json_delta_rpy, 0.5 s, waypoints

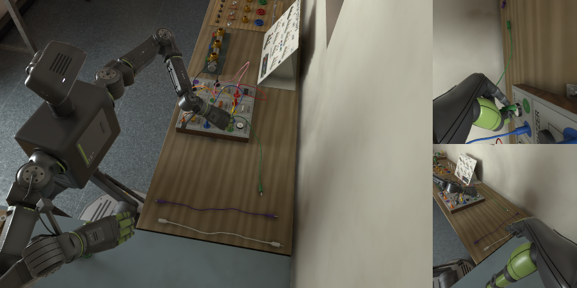R 323 -279 378, -31 38 -87, 77 64 1, 96, tips 15 -12 123, 21 106 124, 4 106 125, -13 107 122, -28 104 102. L 464 390 87, 39 62 -68, -86 50 -4, 2, tips 16 -34 124, 16 -57 126, 7 -45 63, -10 -43 56, -22 -42 51. Base. Camera 698 -531 1247, -18 56 -81, 94 33 2

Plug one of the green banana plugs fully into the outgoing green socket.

{"right": {"position": {"x": 0.2, "y": 0.1, "z": 0.0}, "thumb": {"thumb_x": 0.0, "thumb_y": 0.1, "thumb_z": 0.0}, "index": {"index_x": 0.0, "index_y": -0.1, "index_z": 0.0}}, "left": {"position": {"x": -0.2, "y": -0.2, "z": -10.6}, "rotation": {"roll": 2.4, "pitch": -1.6, "yaw": 0.4}, "grip": 0.00, "thumb": {"thumb_x": 0.0, "thumb_y": -6.5, "thumb_z": -2.0}, "index": {"index_x": 1.0, "index_y": 6.0, "index_z": -2.5}, "middle": {"middle_x": 0.0, "middle_y": 1.0, "middle_z": 1.5}, "ring": {"ring_x": 0.0, "ring_y": 0.0, "ring_z": 2.2}, "little": {"little_x": 0.5, "little_y": 0.9, "little_z": 2.0}}, "base": {"forward": -0.1, "left": 0.2, "turn_left": 0.0}}
